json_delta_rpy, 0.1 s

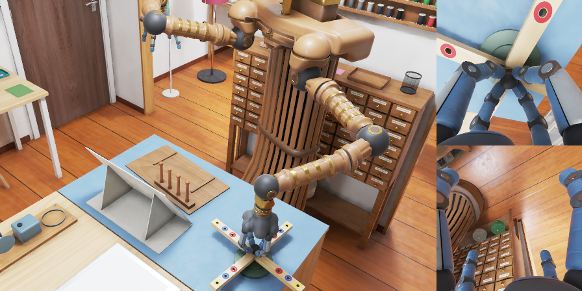R 321 -688 323, 1 0 -100, -78 -63 -1, 195, tips 0 -110 179, 109 0 179, 0 109 179, -109 0 179. L 578 636 83, 2 0 -100, -99 12 -2, 23, tips 0 20 177, 22 -1 177, 0 -22 177, -20 -1 178. Base. Camera 1244 1352 1204, -45 -68 -58, -85 52 5

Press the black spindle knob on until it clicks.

{"left": {"grip": 0.05, "thumb": {"thumb_x": 0.0, "thumb_y": 10.6, "thumb_z": 6.5}, "index": {"index_x": 15.1, "index_y": -0.4, "index_z": 10.0}, "middle": {"middle_x": 0.0, "middle_y": -15.5, "middle_z": 10.0}, "ring": {"ring_x": -16.0, "ring_y": -0.4, "ring_z": 10.5}}}
